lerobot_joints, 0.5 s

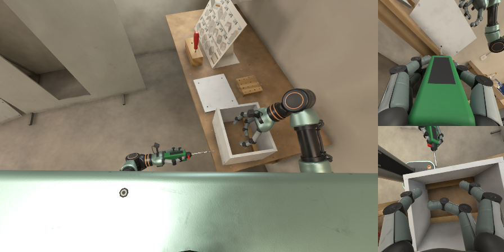R joints -4 25 118 59 -107 21, 364 -208 181, -8 49 -87, 100 6 -6, 43, tips 0 -47 145, 12 44 147, -12 -17 119. L joints -5 3 50 99 -85 -1, 310 34 14, 16 -99 -1, -70 -12 71, 35, tips 0 27 145, 12 -26 146, -12 -25 146. Torso joints 794. Base. Camera 113 0 774, 42 0 -91, 1 -100 0
{"right_j1.pos": -3.5, "right_j2.pos": 25.4, "right_j3.pos": 118.0, "right_j4.pos": 58.8, "right_j5.pos": -106.9, "right_j6.pos": 20.8, "right_grip.pos": 34, "right_thumb_x.pos": 0.0, "right_thumb_y.pos": -47.0, "right_thumb_z.pos": 145.3, "right_index_x.pos": 11.5, "right_index_y.pos": 43.8, "right_index_z.pos": 147.3, "right_middle_x.pos": -11.5, "right_middle_y.pos": -16.6, "right_middle_z.pos": 119.2, "left_j1.pos": -5.1, "left_j2.pos": 2.9, "left_j3.pos": 49.6, "left_j4.pos": 98.6, "left_j5.pos": -85.1, "left_j6.pos": -0.6, "left_grip.pos": 28, "left_thumb_x.pos": 0.0, "left_thumb_y.pos": 26.6, "left_thumb_z.pos": 144.6, "left_index_x.pos": 11.5, "left_index_y.pos": -25.5, "left_index_z.pos": 146.1, "left_middle_x.pos": -11.5, "left_middle_y.pos": -25.1, "left_middle_z.pos": 146.3, "t1.pos": 794.2, "forward.pos": 0.0, "left.pos": 0.0, "turn_left.pos": 0.0}

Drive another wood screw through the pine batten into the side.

{"right_j1.pos": -5.6, "right_j2.pos": 21.8, "right_j3.pos": 112.2, "right_j4.pos": 53.3, "right_j5.pos": -103.2, "right_j6.pos": 13.7, "right_grip.pos": 34, "right_thumb_x.pos": 0.0, "right_thumb_y.pos": -47.1, "right_thumb_z.pos": 145.2, "right_index_x.pos": 11.5, "right_index_y.pos": 43.8, "right_index_z.pos": 147.3, "right_middle_x.pos": -11.5, "right_middle_y.pos": -16.5, "right_middle_z.pos": 119.4, "left_j1.pos": -5.3, "left_j2.pos": 2.9, "left_j3.pos": 50.0, "left_j4.pos": 98.5, "left_j5.pos": -85.0, "left_j6.pos": -0.4, "left_grip.pos": 16, "left_thumb_x.pos": 0.0, "left_thumb_y.pos": -15.9, "left_thumb_z.pos": 120.0, "left_index_x.pos": 11.5, "left_index_y.pos": 9.0, "left_index_z.pos": 130.9, "left_middle_x.pos": -11.5, "left_middle_y.pos": 9.2, "left_middle_z.pos": 131.1, "t1.pos": 794.3, "forward.pos": 0.1, "left.pos": 0.2, "turn_left.pos": 0.0}
